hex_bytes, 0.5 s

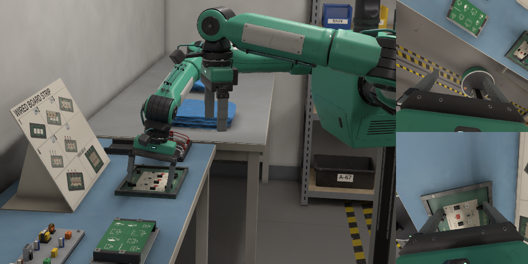R -127 624 1728, -15 99 1, -98 -15 14, 100. L 44 363 1412, 0 100 0, -20 0 98, 110. Base. Camera 653, 0 27 96, 100 -1 0

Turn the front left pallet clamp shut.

79D88080B80080080016C800800800800800800000800800800
